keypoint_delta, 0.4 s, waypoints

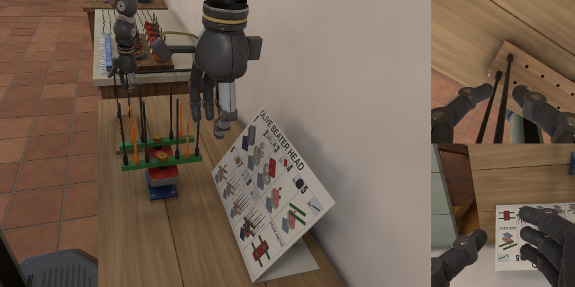R 19 269 432, -1 100 1, -30 -1 95, 34, tips 0 -26 145, 23 25 147, 0 26 147, -23 25 147. L -308 588 1146, -7 100 7, 67 10 -73, 19, tips 0 19 145, 23 -100 131, 0 -18 147, -23 -99 132. Base. Camera 746, 4 59 81, 100 -8 0

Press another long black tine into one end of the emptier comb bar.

R500500500501500495499500504t500500500i500501500m500500500r500499500 L500500499495499507506501495t500496500i500497497m500506500r500496496 B500500500
